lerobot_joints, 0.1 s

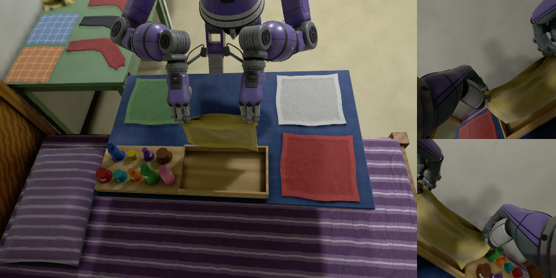R joints 67 32 -51 109 22 -82 51, 564 -95 255, 21 0 -98, 98 5 21, 1, tips 16 43 122, 20 60 126, 4 58 125, -12 52 122. L joints 53 16 -30 109 8 -88 30, 565 89 257, 22 -1 -98, -97 5 -22, 0, tips 15 -44 122, 18 -60 126, 4 -57 124, -12 -53 121. Torso joints 497. Base. Camera 1073 119 992, -50 -16 -85, -9 99 -13
{"right_j1.pos": 67.4, "right_j2.pos": 32.0, "right_j3.pos": -51.4, "right_j4.pos": 108.8, "right_j5.pos": 21.8, "right_j6.pos": -82.4, "right_j7.pos": 50.9, "right_grip.pos": 1, "right_thumb_x.pos": 16.1, "right_thumb_y.pos": 43.3, "right_thumb_z.pos": 122.0, "right_index_x.pos": 19.8, "right_index_y.pos": 59.9, "right_index_z.pos": 126.0, "right_middle_x.pos": 3.6, "right_middle_y.pos": 58.0, "right_middle_z.pos": 124.6, "right_ring_x.pos": -12.5, "right_ring_y.pos": 52.3, "right_ring_z.pos": 121.8, "left_j1.pos": 53.4, "left_j2.pos": 15.6, "left_j3.pos": -29.9, "left_j4.pos": 108.6, "left_j5.pos": 8.4, "left_j6.pos": -88.3, "left_j7.pos": 30.4, "left_grip.pos": 0, "left_thumb_x.pos": 15.0, "left_thumb_y.pos": -44.0, "left_thumb_z.pos": 121.6, "left_index_x.pos": 18.1, "left_index_y.pos": -60.2, "left_index_z.pos": 125.5, "left_middle_x.pos": 4.1, "left_middle_y.pos": -57.3, "left_middle_z.pos": 124.1, "left_ring_x.pos": -12.4, "left_ring_y.pos": -53.3, "left_ring_z.pos": 121.2, "t1.pos": 496.7, "forward.pos": 0.0, "left.pos": 0.0, "turn_left.pos": 0.0}

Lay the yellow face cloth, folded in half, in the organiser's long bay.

{"right_j1.pos": 69.1, "right_j2.pos": 29.7, "right_j3.pos": -51.3, "right_j4.pos": 102.0, "right_j5.pos": 21.5, "right_j6.pos": -78.2, "right_j7.pos": 48.6, "right_grip.pos": 0, "right_thumb_x.pos": 18.9, "right_thumb_y.pos": 67.3, "right_thumb_z.pos": 109.5, "right_index_x.pos": 20.0, "right_index_y.pos": 39.2, "right_index_z.pos": 117.6, "right_middle_x.pos": 4.7, "right_middle_y.pos": 49.7, "right_middle_z.pos": 120.7, "right_ring_x.pos": -12.5, "right_ring_y.pos": 52.7, "right_ring_z.pos": 121.8, "left_j1.pos": 56.0, "left_j2.pos": 14.3, "left_j3.pos": -29.8, "left_j4.pos": 101.7, "left_j5.pos": 8.0, "left_j6.pos": -83.7, "left_j7.pos": 29.6, "left_grip.pos": 0, "left_thumb_x.pos": 19.3, "left_thumb_y.pos": -66.4, "left_thumb_z.pos": 110.4, "left_index_x.pos": 19.7, "left_index_y.pos": -40.4, "left_index_z.pos": 117.7, "left_middle_x.pos": 4.2, "left_middle_y.pos": -51.1, "left_middle_z.pos": 120.8, "left_ring_x.pos": -12.4, "left_ring_y.pos": -54.0, "left_ring_z.pos": 121.3, "t1.pos": 496.7, "forward.pos": 0.0, "left.pos": 0.0, "turn_left.pos": 0.0}
